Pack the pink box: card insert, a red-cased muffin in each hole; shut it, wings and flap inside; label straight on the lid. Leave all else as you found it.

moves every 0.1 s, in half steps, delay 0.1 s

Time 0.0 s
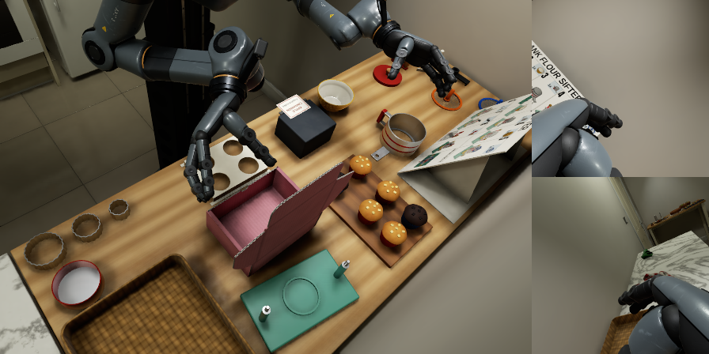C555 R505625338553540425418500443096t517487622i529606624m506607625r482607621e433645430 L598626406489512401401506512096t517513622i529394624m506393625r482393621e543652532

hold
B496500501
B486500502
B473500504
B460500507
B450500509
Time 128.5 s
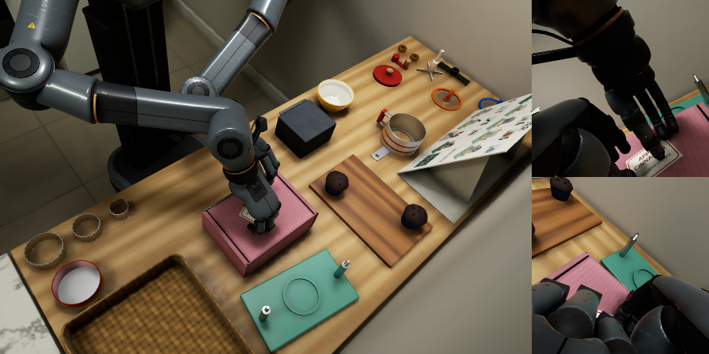C555 R517681353487598517577521439028t517526624i526569624m506572627r486568621e415624379 L520677366536588469423547545019t517470624i525435625m506434624r486437621e522621471

R499498502500470500500i500499500m500498499 L508520498498498499500t500495499i500503500m500501500
R499504502500476500500m500497498 L503518499t501491497i500505498m500502499
R500510500500484500500m500497498 L500516500t500501500i500501500m500501500
R500518500m500498499 L502512501i500499501
R499520502 L500510500m500500501
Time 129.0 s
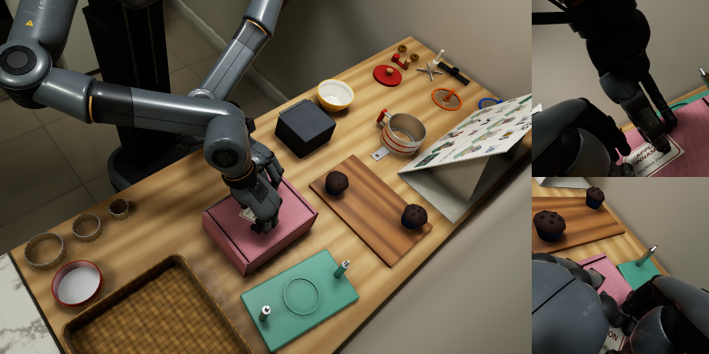C555 R517682353484598513587520454025t517526624i525567624m506567624r486568621e416624379 L521681366536588469423547543012t517466623i525438624m506437624r486437621e520623471

R498518503502500501500 Li500499500
L500506500t499505501
Ri500502501
Rm500502501 Lt499506502
L501506498t499507502
R496518502502504504500i500503501m500503501 L501508498500504500500t498508502
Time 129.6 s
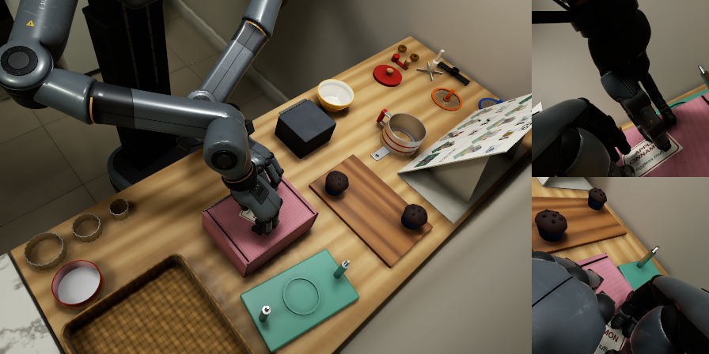C555 R517682353485598513587519454025t517526624i525567624m506567624r486568621e416624379 L521681366536588468424548543012t518466623i525437624m506437625r486437621e519624471

R495520504502508504500i500503501m500503502 L503512499502508501500t498509502
R495522504502512504500m500503502 L506514499502512501500t498510502
R493522503503514502500i500504501m500503502 L507514497502514501500t498511502
R493524503503514502500 L509514497503514499500t498512502
R493524503504514505500 L509514497501514498500t497513502
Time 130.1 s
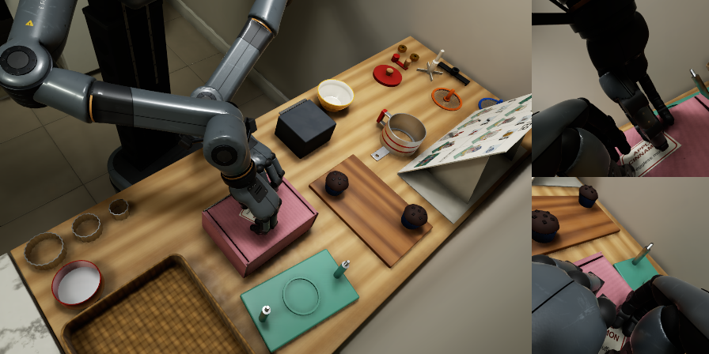C555 R517682353488598514582518445026t517526624i525568625m506568624r486568621e415625380 L521681366533587464429548552013t519466623i525437624m506437625r486437621e524623473

R493524503504516505500 L509514497500514500500t497513502
R493524500504516505500 L511514498502514501500t496513502
R492524502504516505500e497500501 L511514498503514499500t496514502e519490508
R492524502504514505500 L511516498503512499500t495514502
R493524500505510503500 L509516497503508499500t494514502
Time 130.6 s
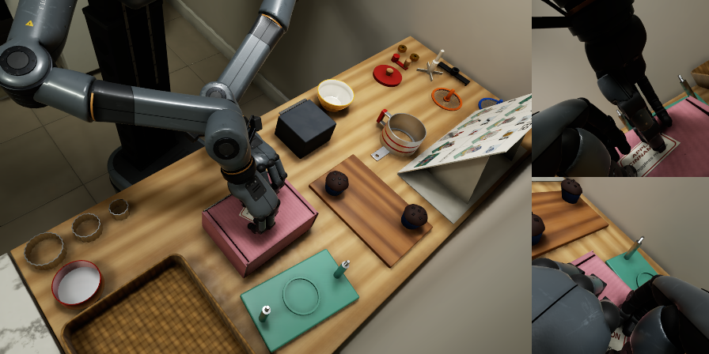C555 R516682354489598515575518436027t517526624i526569625m506569625r486568621e415625380 L522681365528587460436548560015t520468623i525437624m506437625r486437621e530620476

L508516498t493514502
R494524498504502505500
Lt492514502
hold
R491524499504508505500i500501501 L510518499503506499500t491514501
R490524501504514505500 L511518498503510499500
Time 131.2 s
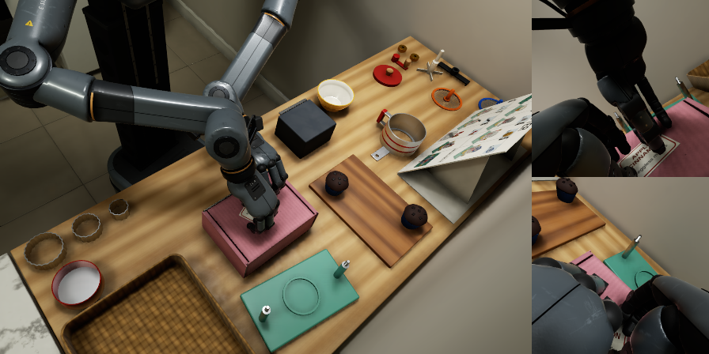C555 R516682354490598516572518433027t517526624i526569625m506569625r486568621e414625380 L522681365526588459438547562015t518469623i525437624m506437625r486437621e531620476

R490524501504516505500m500501501 L514518497501512498500
R493526500504516505500 L514518497501514498500t492514501
R493526500504516505500 L516518498503514499500
R493526500504516505500i500500499m500500501 L514520497503514499500
R490526501506516506500 L514520497501514498500
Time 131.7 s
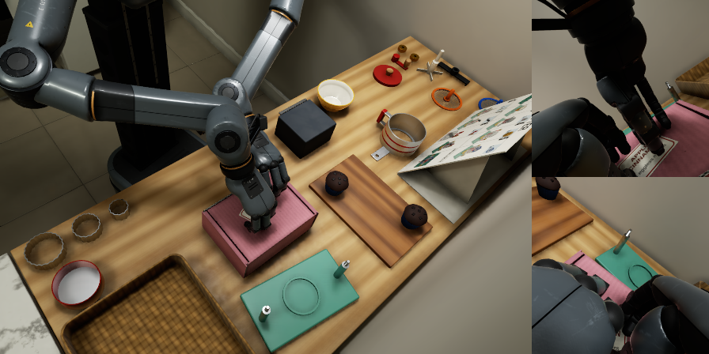C555 R516682355493598517564518425026t517526624i525569625m506569625r486568621e414626380 L523681365521587456445548569017t517470623i525437624m506437625r486437621e535618479

R492524502506516506500 L516520498502514497500
R494524501504514505500 L517520497504512498500e510494507
R496524499504510505500i500499500 L517520497503510499500t493513502e506496502
R496524499504506505500i500500501
L511520498
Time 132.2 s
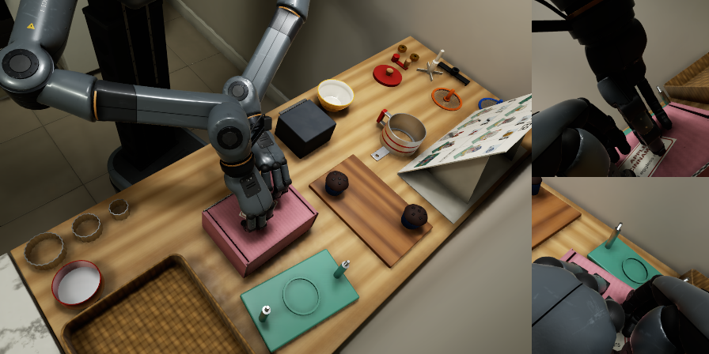C555 R515682355493598518557519420025t517526624i525568624m506567624r486568621e415627380 L523681365517588455453547574017t517470624i525437624m506437625r486437621e537616480

Ri500500501m500503502
R496524499505502503500
R496522499 L511518498
R496508499m500503501 L511504498
R495494497m500504501 L510488499t493512501
R494486484503494502500 L501476503501496498500t495510500
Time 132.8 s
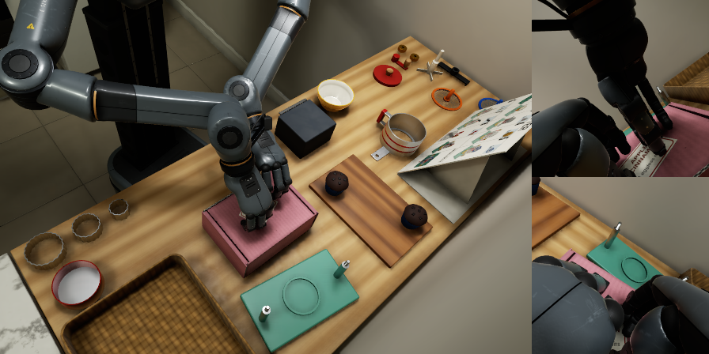C555 R515682355492598520556520420026t517526624i525568625m506568625r486568621e414626380 L525680364517588456452547574024t512477625i525437624m506437625r486437621e539615481

R490482467500486500500m500502500 L487470508503490499500t499503500
R485488457500478500500m500498499 L472480517504480501500t505492499e487486484
R483498453500474500500 L462500525509472501500t506489499e473496475
R488510463500482500500 L458512528511468502500t505491499
R496518481500492500500 L459512526511466502500
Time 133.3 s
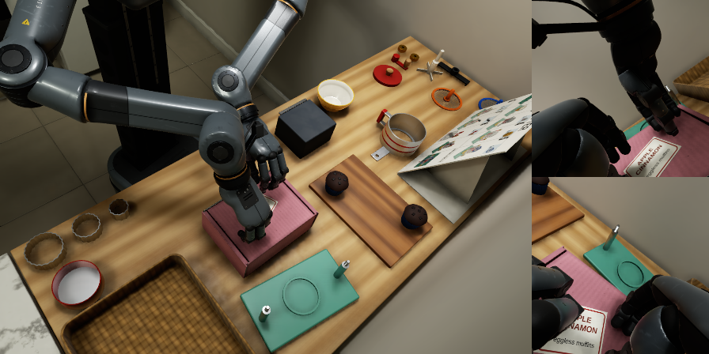C555 R512679345489598518568521430026t517526624i525568625m506569625r486568621e413623379 L519676369523590463440543568020t515473624i525437624m506437625r486437621e535613477

R500522493500496500500 L458512528511468502500
R500522500 L460512529511468502500
R498518503i500501500 L458512528511468502500
Ri500502500 L461512522511470502500e450514477
R496518502i500502500 L478508512506482502500
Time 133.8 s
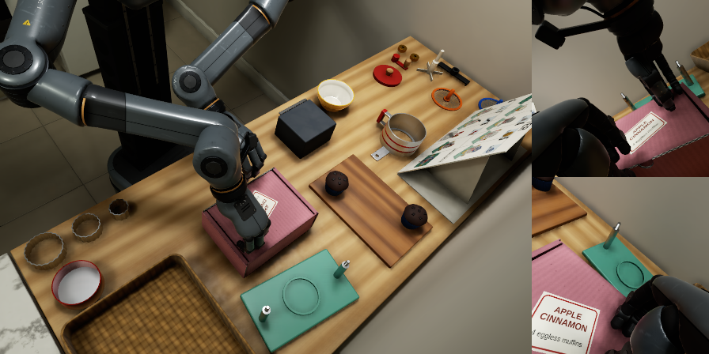C555 R512682343489598517571519432025t517526624i525567624m506567624r486568621e414624380 L507680377529594481420535548017t516470624i525437624m506437625r486437621e523618471

hold
Ri500503501m500502501
L501500498
Ri500504501m500503502
hold
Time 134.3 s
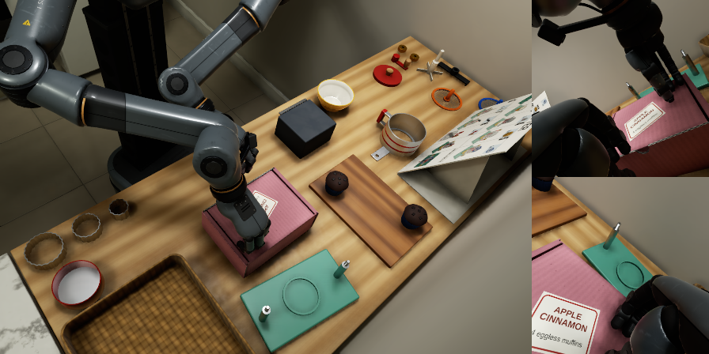C555 R512682343489598517571519432024t517526624i525566624m506567624r486568621e413624380 L506680378530594482419535547017t516470624i525437624m506437625r486437621e521619470

Ri500504501 L501502498t505498500i500495501m500499500
Ri500505501m500503502 Lt528486497i502478502m500488504r500495501
Lt546468485i505449493m500457504r498473503
Lt545452469i507437480m500429490r495443494
Rm500504502 Lt521445458i506445472m500433479r494434480
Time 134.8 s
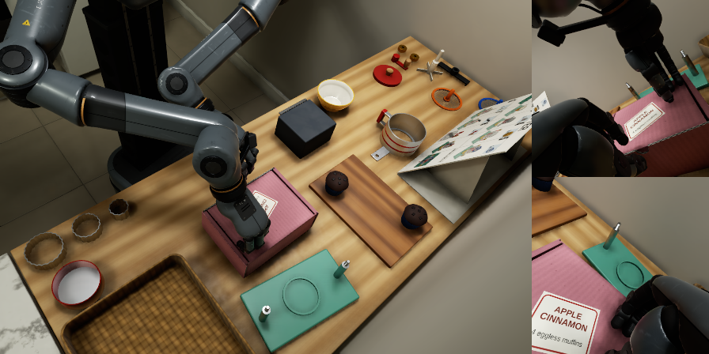C555 R512682343489598517571519432025t517526624i525567624m506567624r486568621e413624380 L506680378530594482419535547030t555451617i528401624m506409631r485420624e522619470

Ri500505501 Lt497456464i503471480m500459478r495448473
Ri500506501 Lt487474479i501488489m500483486
Lt491491494i500498498m500495496
Lt495502505i499506506m500524514r501506506
Ri501506502 Lt493511513i498514512m500578514r505553523
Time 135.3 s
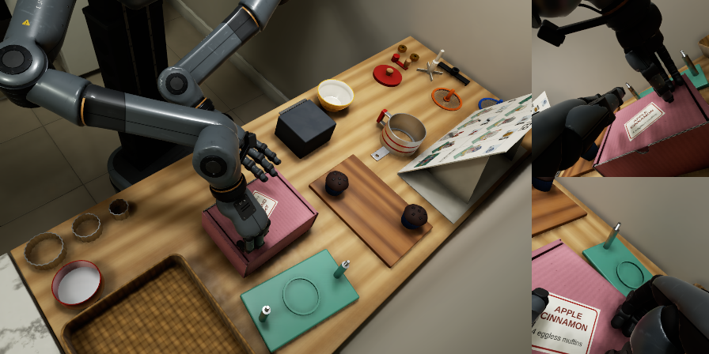C555 R512682344489598517571519432025t517526624i525567624m506568624r486568621e413624380 L506680378530594482419535547027t561399576i533359599m506353608r478357598e522619470

Rm500504503 Lt485517516i497523517m500602475r509596500
Lt478518513m500576442r507591458
Lt483512506i499512507r503552443
Lt491507502i499509505
Lt497504502i499507503m500499493r500501488
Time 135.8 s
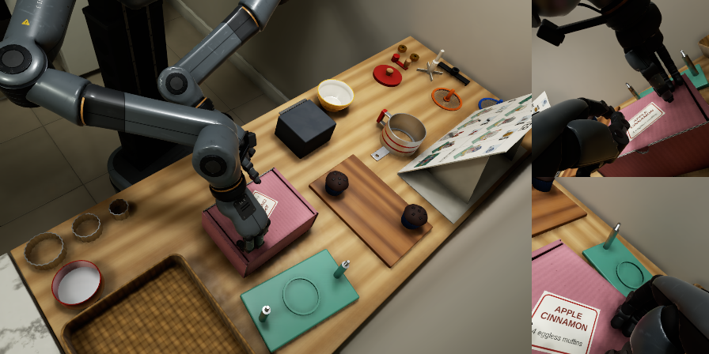C555 R512682344489598517571519432025t517526624i525567625m506568625r486568621e413624380 L506680378530594482419535547000t538419594i530384618m506460569r487463569e522619470

Ri501507501 Lt498503502r500500494
L499510497r500499496
Rm500505502 L499524497502498501500t499501499m500500499
L499532497502500504500
Ri501507500 L501534496504500505500
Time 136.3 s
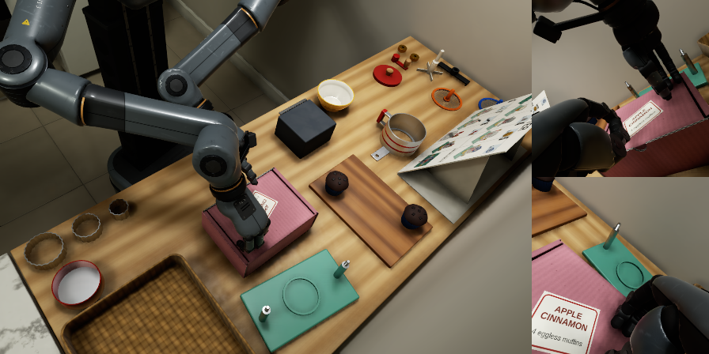C555 R512682344489598517571519432026t517526624i525568625m506568625r486568621e413624380 L505684378529594483418533547000t536423594i530390620m506459565r487463560e520621470

L505530496502500504500
L505524496
Rm500505502 L505520496
Ri500505501 L505518496
Ri500504501 L508516496
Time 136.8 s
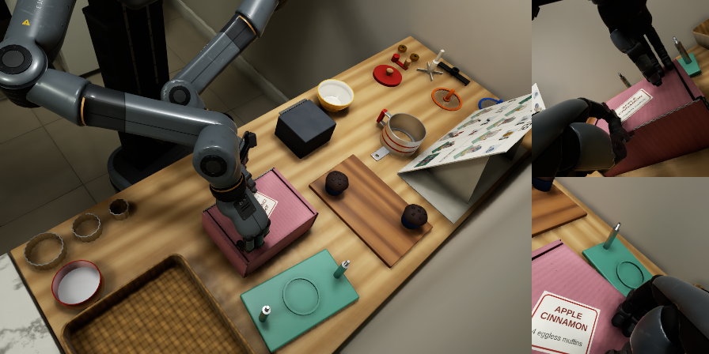C555 R512682344489598517571519432027t517526624i526570624m506568625r486568621e413624380 L506689378527595484418531547000t536423594i530390620m506459564r487462560e519624471

L512516496
Ri500503501 L515518495
Ri500502501 L520518494
L520518494
Ri500500501
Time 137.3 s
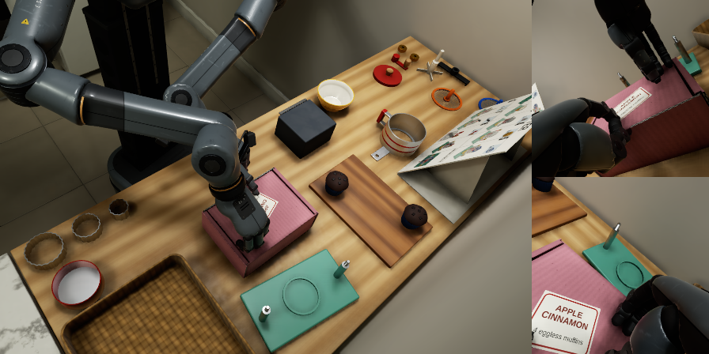C555 R512682344490598516571519432028t517526624i526571625m506569625r486568621e413624380 L508691377529594482418534547000t536423594i530387619m506459564r487462560e519624471

Rm500503501
Ri500499500m500502501 Li500503502
Li500504502
Ri500498500 L512514496506498506500i499505503
Ri500498500m500501501 L517516497508498510500i499507503
L519516496510498511500e506494502
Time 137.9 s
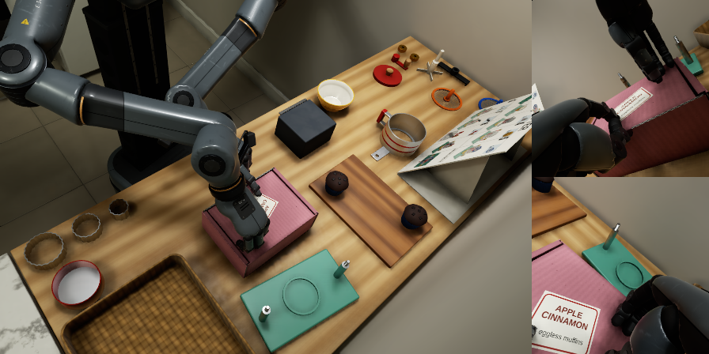C555 R512682344490598516571519432028t517526624i526571625m506570625r486568621e413624380 L509690377528594482418533547000t536423594i530387620m506459564r487463560e519624471

Ri500497499m500501500 L522518495510498511500
L523520494511498512500i499507503
Ri500498499m500500501 L525520495511496512500
Ri500499500 L527522496511496512500
Ri500501500m500499501 L529524495511496512500
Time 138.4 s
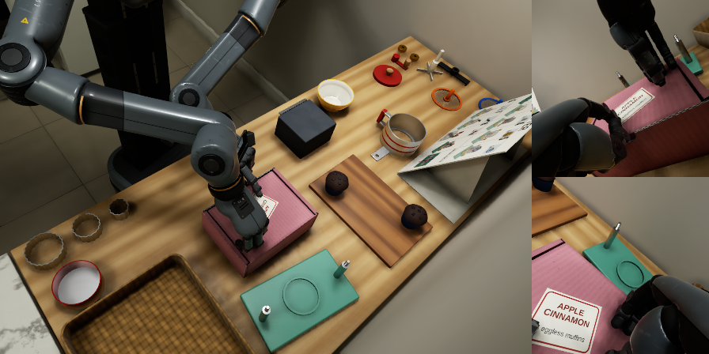C555 R511682344490598516571519432026t517526624i525567624m506569624r486568621e413624380 L510689376524596483417529548000t536423594i530389621m506459564r487463560e521623471

hold
L524528496
L518526498
hold
hold
Ri500501501 L506516499508496505500
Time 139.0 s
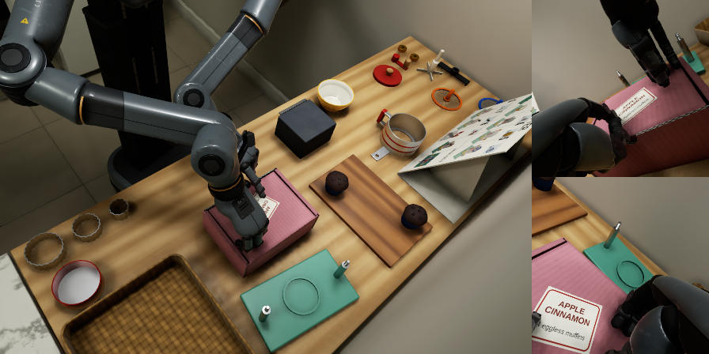C555 R511682344489598517571519432026t517526624i525567624m506568624r486568621e413624380 L511689376524596484417529548000t536423594i530390621m506459564r487463560e521623472

Rm500501502 L493506500507496504500
L491492499505498503500
L494476498503500502500i499507502
Ri501506501m500505502 L498458499502502501500
Ri501507501m500506502 L504450498502506501500i500498499e523468501
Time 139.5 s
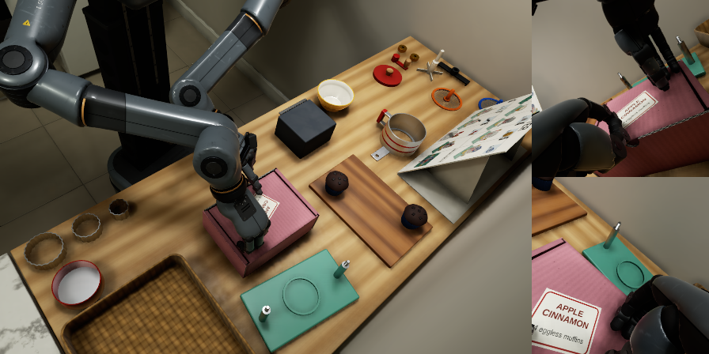C555 R512682344489598517571520432022t517526624i525564624m506565624r486568621e414624379 L510684377524596485417529548000t536423594i529396623m506459564r487463560e522620471

Ri501507501m500506502 L510462492503516502500i501495498
Ri501507502m500506503 L514476490503528502500
Ri501507502m500507503 L517488489503534502500i500497499
Ri501508502 L515494488503534502500
Rm500507503 L516498487503534502500
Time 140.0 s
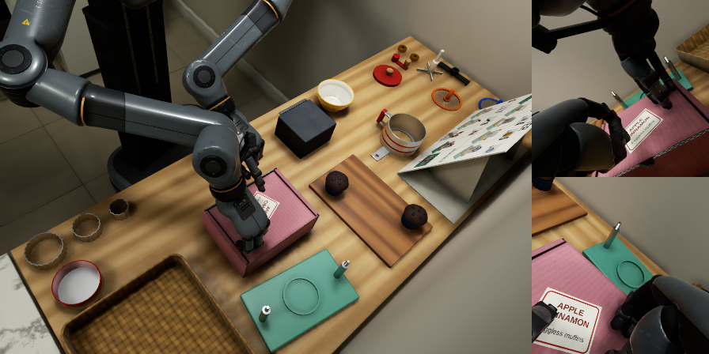C555 R512682344489598517571520432024t517526624i525566624m506566624r486568621e413624380 L512677374518597482433526570000t536423594i530390621m506459564r487463560e532614475

Ri501509501m500508502 L516498487502534504500e533482519
L518496488502534504500e533476522
L518496488502534504500
Ri501509502m500508503 L516496487502534504500
L516498487503530502500
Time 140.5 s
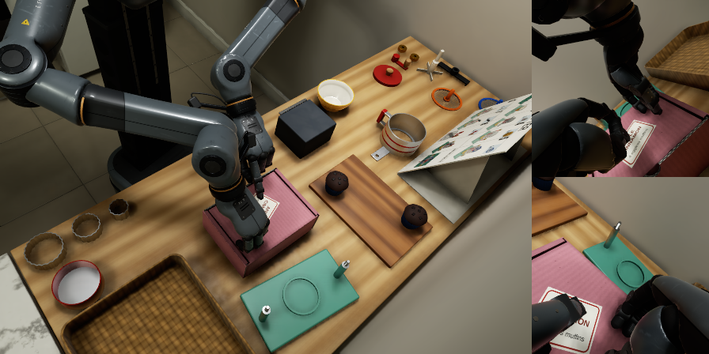C555 R511682344489598517571520432025t517526624i525567624m506567624r486568621e413624380 L516676372510597480456523587000t536423594i530390621m506459564r487463560e540609481

Ri501509502m500508503 L512498489502518501500
hold
Rm500508503
Ri501510501 L502504497502500501500
R501518498 L502504497
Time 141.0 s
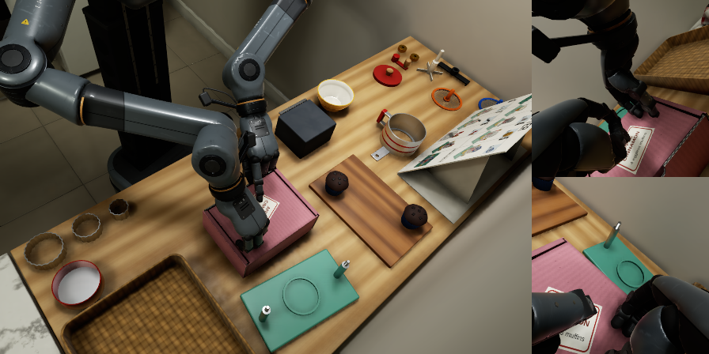C555 R511682344489598517571520432025t517526624i525567625m506568624r486568621e413624380 L517675371508598480463522590000t536423594i530390621m506459564r487463560e541608482

Rm500509503
Ri501509502
hold
L503506495
L503508495
hold
L503504495
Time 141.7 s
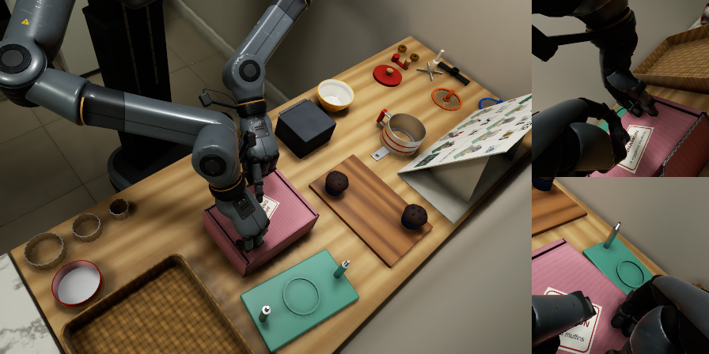C555 R511682344489598517571520432026t517526624i525568625m506568625r486568621e413624380 L517675371508598480463522590000t536423594i530390621m506459564r487463560e541609482

hold
Rm500509503
Lt500501502
Rm500510503 Lt499514515i500501501m500500502
Lt494539528i500503502m500499505r500499502
Lt485574527i499504503m500498507r500499504
Lt486567516i499504502m500499506r500498506
Lt488546502m500498505
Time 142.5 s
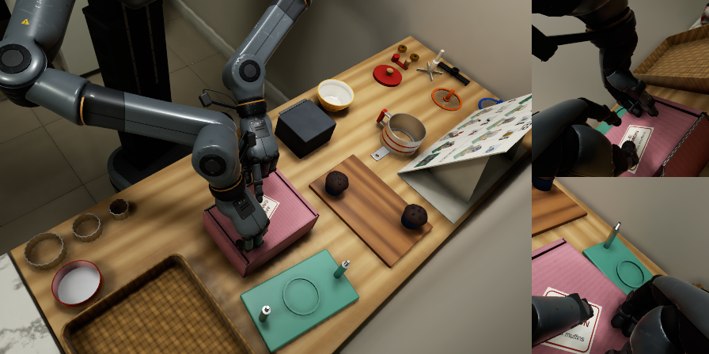C555 R511682344489598517571520432026t517526624i525568625m506568625r486568621e413624380 L517675371508598480463522590044t524486627i529393623m506458571r487461564e541609482

Lt493525496m500498504r500498503
Lt496514496
hold
hold
hold
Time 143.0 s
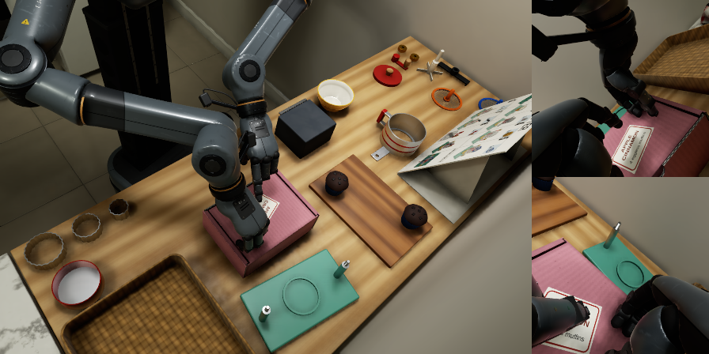C555 R511682344489598517571520432026t517526624i525568625m506568625r486568621e413624380 L517675371508598480463522590071t517513622i529395623m506456575r487460567e541609482

hold
Lt500496502i500502501
Lt500490502i499511502
Lt499486501i498516500
Rm500511503 Lt500488499i499513499
Lt500490494i499510493
Lt500488486i499511486
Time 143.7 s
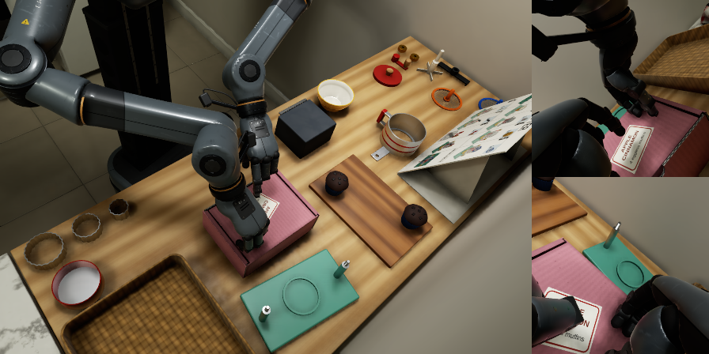C555 R511682344489598517571520432026t517526624i525568625m506568625r486568621e413624380 L517675371508598480463522590047t517497623i527411624m506456575r487460567e541609482

Lt500489485i499511486
Ri501509501 Lt500490490i499510491
Lt500490496i499510497
Li500501499
Lt500498499i500504499m500500499r500500499
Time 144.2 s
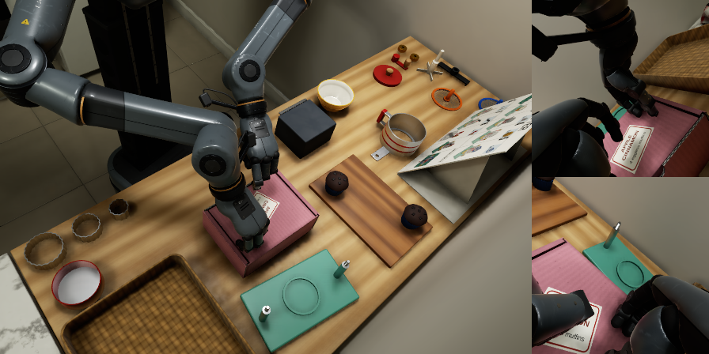C555 R511682344489598517571520432026t517526624i525568625m506568625r486568621e413624380 L517675371508598480463522590021t517480608i526429609m506456575r487460567e541609482

Li500503500m500501500r500501500
Lt500499500m500500501
Lt500497500i500503500m500500501r500500501
Lt500496500
Lt500500499m500500499
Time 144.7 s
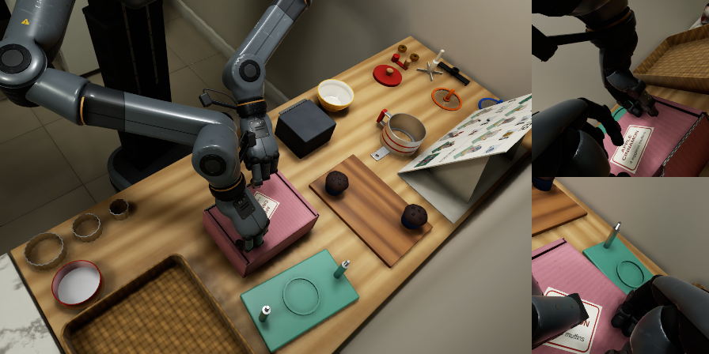C555 R511682344489598517571520432026t517526624i525569625m506568625r486568621e413624380 L517675371508598480463522590016t517477607i526432609m506456575r487460567e541609482

Lt500497499i499505499m500500498r500500498
Ri501508501 Lt500499500i500500501m500500499r500500499
Li500502499
Lt500500501i500498501m500500501r500500501
hold
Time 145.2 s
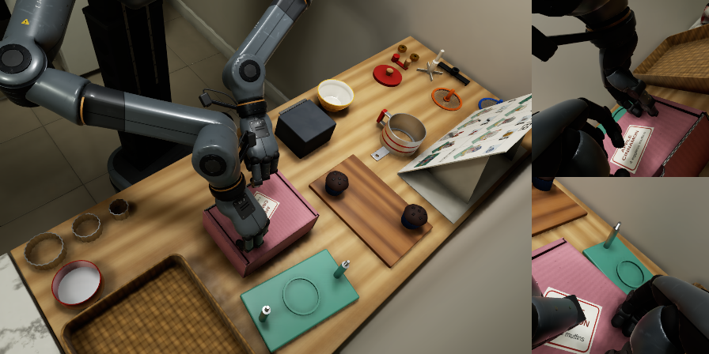C555 R511682344489598517571520432026t517526624i526569625m506568625r486568621e413624380 L517675371508598480463522590013t517475608i526433609m506456575r487460567e541609482

hold
Ri501507501 L505506496502502501500i500499500
L512516489505506503500
L521528483511508505500
L516536479514510504500
L510536481514510504500
L505532484511508505500
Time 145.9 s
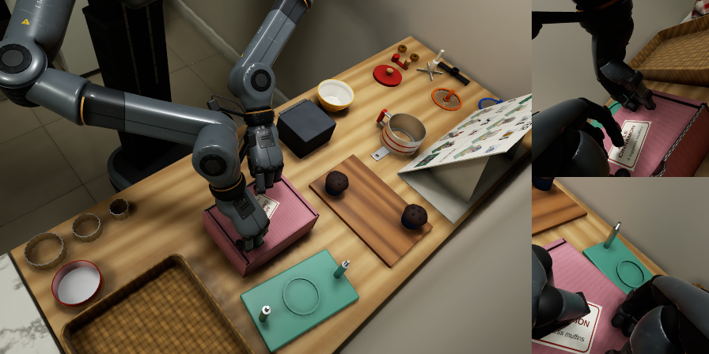C555 R511682344489598517571520432026t517526624i526569624m506568624r486568621e413624380 L520682368504599489469512594014t517475608i526433609m506456575r487460567e537609478

Ri501506502 L503526488508504503500
L503522492504502501500e486498488
Rm500511503 L501518496e493500496
L505514496
L502514497
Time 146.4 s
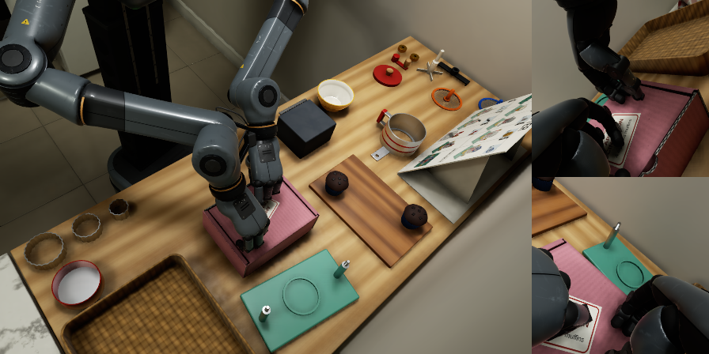C555 R512682344489598517571519432026t517526624i525568625m506569625r486568621e413624380 L520687367502600492471508595014t517475608i526433609m506456575r487460567e534611476

hold
hold
hold
L503512495504500501500
Ri501506500m500509502 L504516493508500503500
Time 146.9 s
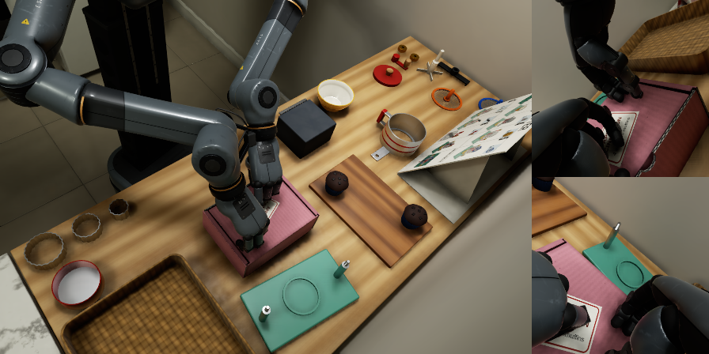C555 R511682344489598517570519432027t517526624i525569625m506570625r486568621e413624380 L520687367502600494471506596013t517474607i526433609m506456575r487460567e534611476

L504518491
Rm500508502 L506518487
Rm500507503 L507518486
Ri500504501 L507518486
Rm500506503 L507518486t499500502
